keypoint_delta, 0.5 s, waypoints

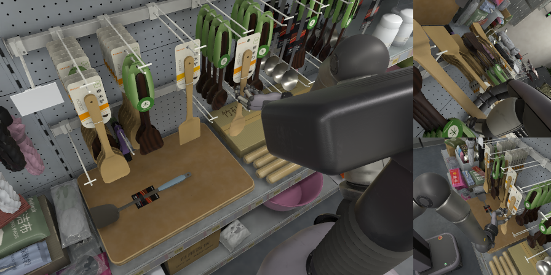R 119 578 683, -53 0 85, -85 0 -53, 17, tips 12 23 104, 20 53 105, 5 53 105, -9 36 47. Camera 1014, 2 76 65, 100 -2 0

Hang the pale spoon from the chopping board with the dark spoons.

R489505515486499493512500509t502518494i499491497m500491497r500499500
